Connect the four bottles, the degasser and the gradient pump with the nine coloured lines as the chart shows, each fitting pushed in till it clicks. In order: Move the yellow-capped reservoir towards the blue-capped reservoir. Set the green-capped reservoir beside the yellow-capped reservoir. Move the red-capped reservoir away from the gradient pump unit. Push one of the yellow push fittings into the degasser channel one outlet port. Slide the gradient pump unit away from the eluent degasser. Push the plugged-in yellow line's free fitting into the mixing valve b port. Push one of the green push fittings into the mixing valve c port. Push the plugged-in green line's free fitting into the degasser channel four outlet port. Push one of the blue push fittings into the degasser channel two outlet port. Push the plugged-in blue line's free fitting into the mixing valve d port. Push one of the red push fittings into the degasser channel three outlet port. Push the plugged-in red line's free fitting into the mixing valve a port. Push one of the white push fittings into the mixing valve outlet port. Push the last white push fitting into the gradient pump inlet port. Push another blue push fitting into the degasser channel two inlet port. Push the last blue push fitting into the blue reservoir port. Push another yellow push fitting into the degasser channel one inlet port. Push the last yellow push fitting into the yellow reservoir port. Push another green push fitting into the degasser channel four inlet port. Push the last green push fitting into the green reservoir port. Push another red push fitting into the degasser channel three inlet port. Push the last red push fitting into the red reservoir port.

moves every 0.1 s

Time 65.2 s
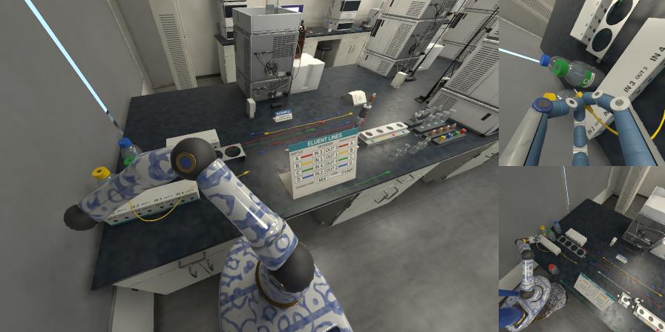C549 R376639341473559576520581444001t500496639i510502643m490502643e466568314

R483546468494498498500e475529494
R483546467494498498500e476530491
R484545468494498498500e476531489
R484545469495498498500e477532487
R483545469495498498500e478534486
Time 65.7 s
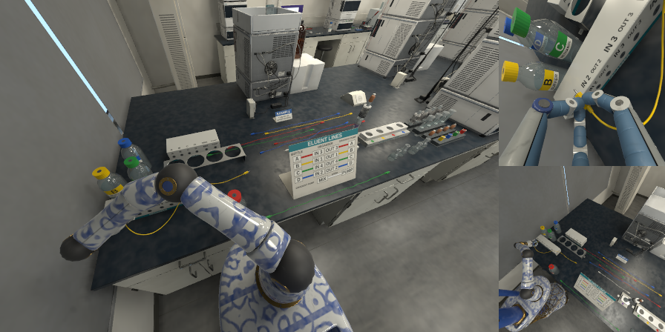C549 R368663324473567569525574437001t500496639i510502643m490502643e452585309

R483545471494498498500
R483542480495498499500
R483538492
R485527504
R489517512499499500500
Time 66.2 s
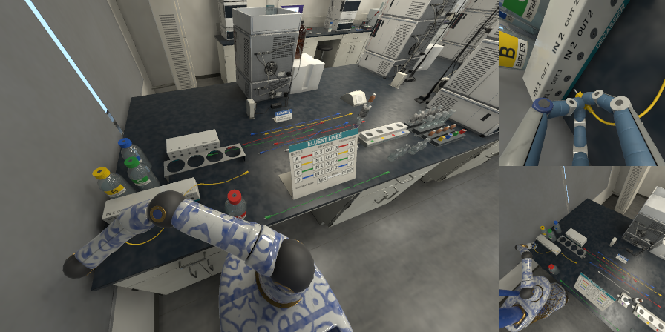C549 R359684316474572564528569434001t500496639i510502643m490502643e444602301

R493509514
R496505511
R498501505500500501500
R499499502
hold
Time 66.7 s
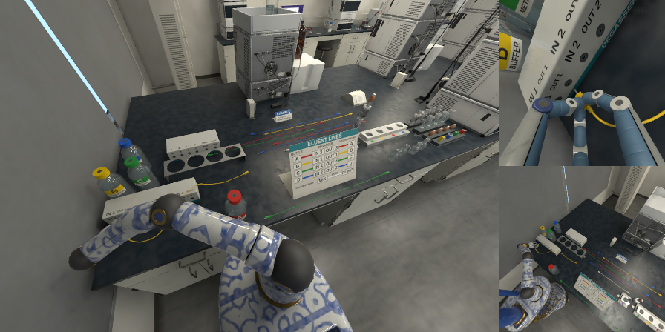C549 R357687320474573563528569433001t500496639i510502643m490502643e444605302

hold
hold
R498499507501498500500
R496498513501497500500e503503508
R496499512
R497502506
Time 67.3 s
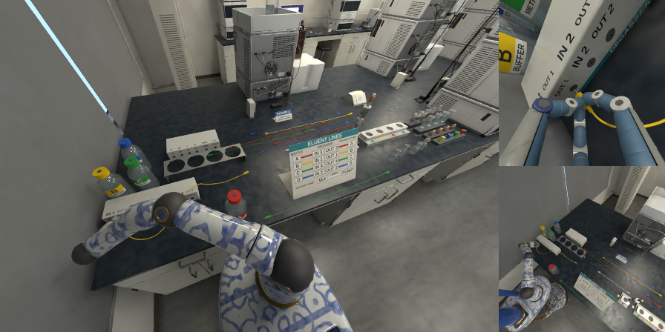C549 R355687324472572563530569434001t500496639i510502643m490502643e444606303

R497503503
R498502503
R499500503
R499499503
hold
